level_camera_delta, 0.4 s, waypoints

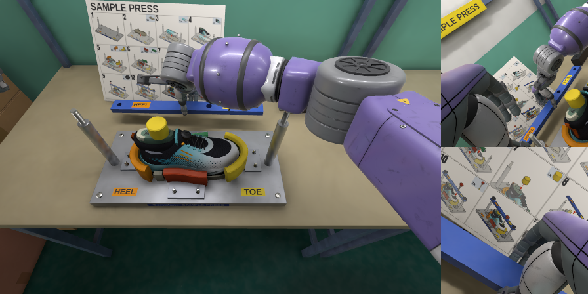R -104 424 458, -7 100 0, 1 0 100, 33, tips 16 21 124, 20 70 126, 4 70 126, -13 69 121. L -313 176 205, 20 94 28, -54 35 -77, 35, tips 15 -22 125, 21 -72 125, 4 -72 125, -12 -72 122. Base. Head 0 54. Camera 493, 0 81 58, 100 0 0

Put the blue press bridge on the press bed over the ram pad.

R505436467500499500485t499532489i500480494m501490496r500496499 L500500499500500500501t500500500i500500500m500500500r500500500 B500500500
